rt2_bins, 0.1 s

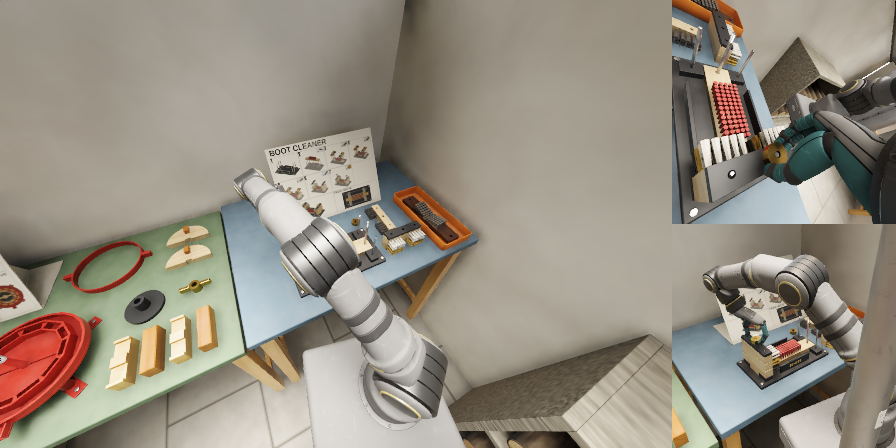R 414 153 141, 1 1 -100, -70 -71 -2, 24, tips 13 18 105, 20 56 105, 6 55 105. Base. Camera 16 141 657, 66 -16 -74, -23 -97 0

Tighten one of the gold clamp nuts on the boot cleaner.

0 128 128 128 127 128 124 172 128 127 128 128 129 128 128 128 128 128 128 128
